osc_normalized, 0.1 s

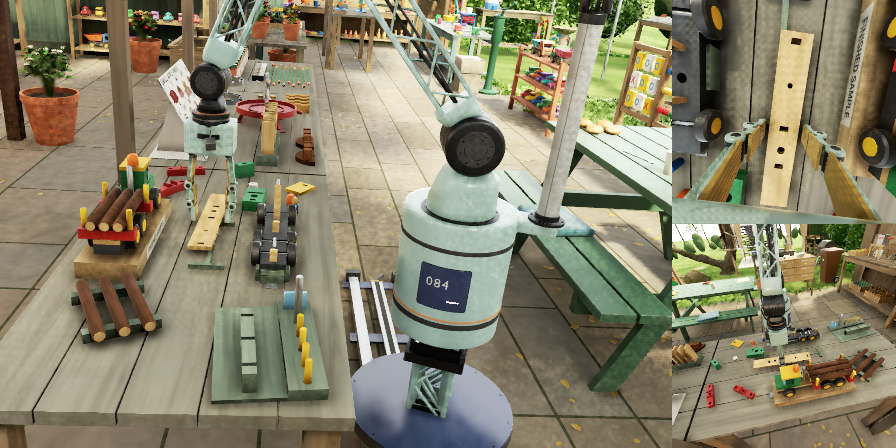R 197 -610 39, 0 0 -100, 34 -94 1, 72. Base. Camera 1509 122 667, -88 -26 -40, -32 95 7

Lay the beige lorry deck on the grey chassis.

[0.000, -0.002, -0.003, 0.000, 0.000, 0.000, 0.64, 0.000, 0.000, 0.000]
